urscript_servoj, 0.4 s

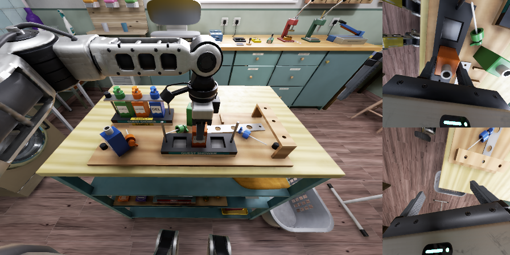R joints 135 73 -107 110 -69 110 -81, 350 -349 242, 0 0 -100, 87 50 0, 110. L joints 98 16 -91 99 97 -90 -3, 394 4 106, 0 0 -100, 100 7 0, 47. Torso joints 382. Base. Head 5 46. Camera 120 7 396, 69 6 -72, 8 -100 0
servoj([2.3570, 1.2748, -1.8712, 1.9164, -1.1999, 1.9194, -1.4214]) # right
rq_move(0) # right
servoj([1.7041, 0.2841, -1.5927, 1.7364, 1.6947, -1.5673, -0.0471]) # left
rq_move(146) # left
set_torso([0.382])
set_base([0.000, 0.000, 0.0000])
set_head([0.0821, 0.8002])

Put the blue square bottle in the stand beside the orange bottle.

servoj([2.3578, 1.2761, -1.8708, 1.9178, -1.1997, 1.9199, -1.4209]) # right
servoj([1.7302, 0.2865, -1.5663, 1.7346, 1.7247, -1.5970, -0.0472]) # left
rq_move(124) # left
set_base([0.000, 0.000, -0.0001])
